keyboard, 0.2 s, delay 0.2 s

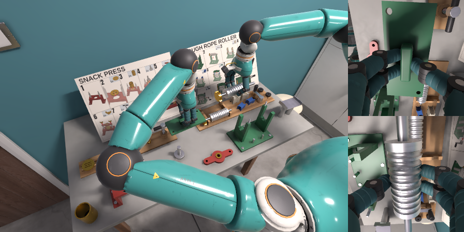R 225 523 588, -1 100 1, -42 -1 91, 32, tips 0 -25 145, 12 24 146, -12 23 146. L 17 520 439, 1 100 3, -41 -2 91, 8, tips 0 13 145, 12 -12 147, -12 -12 147. Base. Camera 726, -4 75 66, 100 5 0

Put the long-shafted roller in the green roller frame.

R> d31 f5 s29 x15 L> x8
